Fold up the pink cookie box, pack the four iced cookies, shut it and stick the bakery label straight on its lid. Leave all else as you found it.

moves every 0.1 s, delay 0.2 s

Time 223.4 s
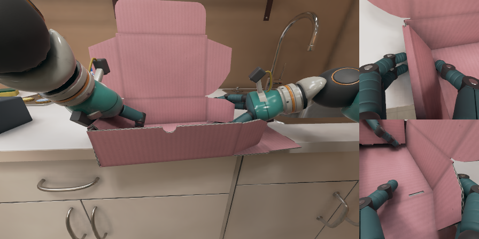C523 R521534327412537530523478595077t500454645i512551646m488545646e606531246 L467535323507570571600500491047t500537645i512472646m488473647e407446271 E497524

R499503495i500489501
R499504495i500488500
R500505497i500489500 Lm500499500
R500508498
R500511499 Lt500498501
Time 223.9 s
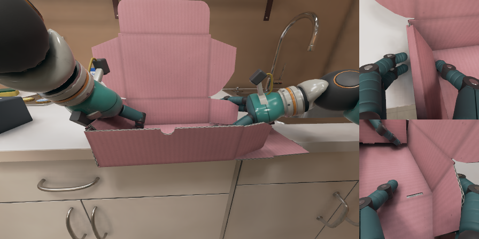C523 R520535326412537530523478595074t500454645i512545647m488545646e606532244 L467535323507570571600500490048t500537645i512472646m488473647e407446271 E497524

R500512499 Lm500499501
R501513499t500500501 Lm500499501
Rt500499501 Lt500498500
hold
Ri500493499 Lm500498501
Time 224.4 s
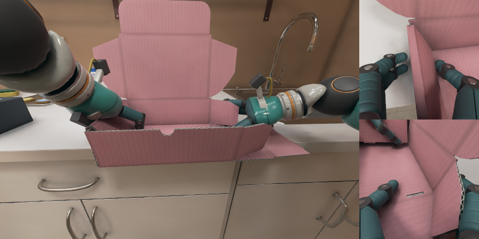C523 R520536326411536529523479595073t500455645i512545647m488545646e606533244 L467535323507570571600500490047t500536646i512472646m488473647e407446271 E497524

Rt500497501
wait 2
Rt500496501
hold
R500511500504500497500 L502504499500498500500
R500510499507500496500t500495500 L504503497500496500500t500498499
R500510499508501495500 L504503497m500498500
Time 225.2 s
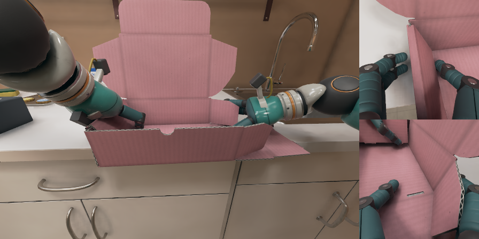C523 R520536326411536528522479595073t500455646i512545647m488545646e606533244 L467535323507570571600500490047t500536646i512472646m488472647e407446271 E497524

R500509499509501494500 L504503498t500499499m500498500
R500510498510500494500
R500510498510500494500
R500511498510500494500t500495501
R500511499510500494500
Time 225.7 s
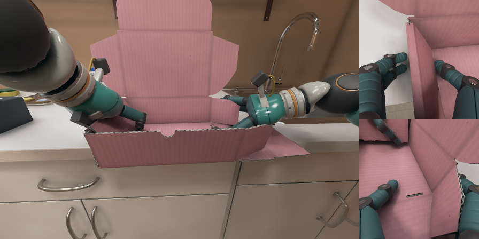C523 R520534325412536532521470593074t500455645i512546646m488545646e607533243 L468535322506570571600499492047t500535645i512472646m488471647e408446272 E497524

R500512499508501495500 Lm500500501
R500513500i500491500 Lt500500501m500501500
Lt500501501
Ri500490500
Rt500494500 Lm500502500
Ri500489499
